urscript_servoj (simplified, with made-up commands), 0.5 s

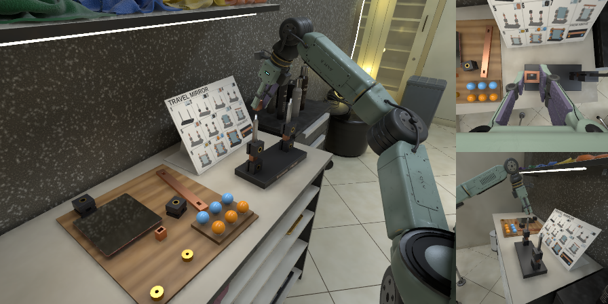R joints 72 111 -66 60 -82 96 0, 765 -382 298, 42 -4 -91, -10 -99 -1, 25. Torso joints 616. Base. Camera 320 401 625, 51 -70 -50, -81 -59 1
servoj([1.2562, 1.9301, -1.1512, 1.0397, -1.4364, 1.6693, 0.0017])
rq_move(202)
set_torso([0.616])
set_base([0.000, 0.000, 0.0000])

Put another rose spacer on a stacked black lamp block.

servoj([1.2653, 1.9141, -1.1588, 1.0663, -1.4454, 1.6515, 0.0110])
rq_move(227)
